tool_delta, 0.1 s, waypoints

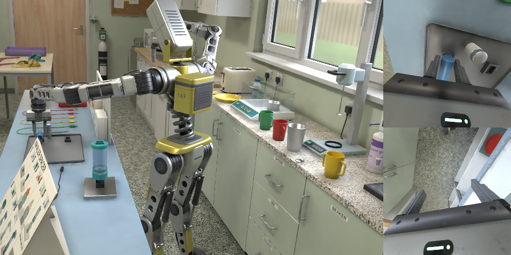R -151 345 2270, 0 100 0, -63 0 -78, 110. L -710 691 1880, 0 100 0, 96 0 29, 35. Base. Camera 1595, 2 31 95, 100 -6 0

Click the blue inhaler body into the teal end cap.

R501499500 L500500493499501501481 B500500500
